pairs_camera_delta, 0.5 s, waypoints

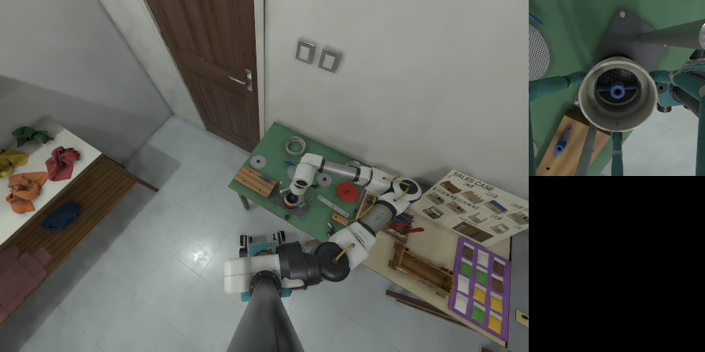R 165 115 996, 0 40 92, -51 79 -34, 95, tips 0 -51 199, 46 28 200, -48 28 199. Base. Camera 1079, 0 -39 -92

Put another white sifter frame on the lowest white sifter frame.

position x=+0 y=-8 z=-18 grip=+5 thumb thumb_x=+0 thumb_y=-3 thumb_z=+0 index index_x=+2 index_y=+2 index_z=+0 middle middle_x=-2 middle_y=+2 middle_z=+0 | base forward=+0 left=+0 turn_left=+0.0
